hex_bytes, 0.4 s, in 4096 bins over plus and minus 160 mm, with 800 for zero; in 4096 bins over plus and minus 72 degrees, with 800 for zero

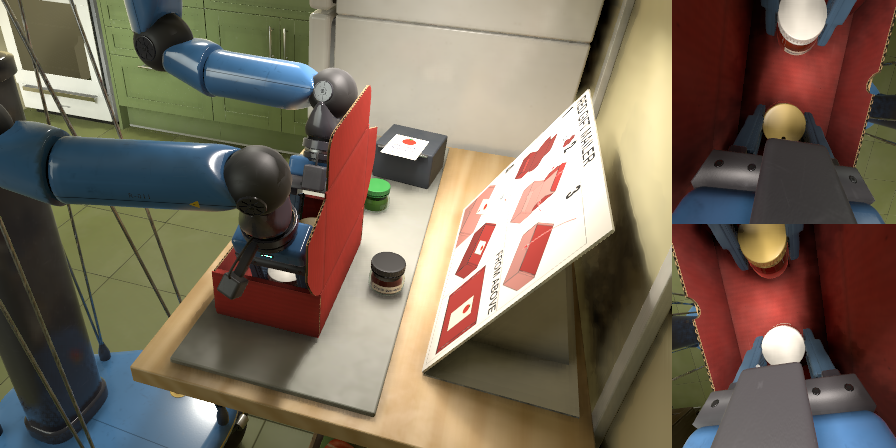R -49 501 600, 10 93 36, 96 0 -28, 53. L -17 502 716, -11 92 -38, -96 0 29, 53. Base. Camera 547, 2 56 83, 100 -4 0

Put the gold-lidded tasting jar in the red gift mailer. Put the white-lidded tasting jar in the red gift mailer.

7EB7FF83D8018067FF5017EE8068358007FA80246A800800800
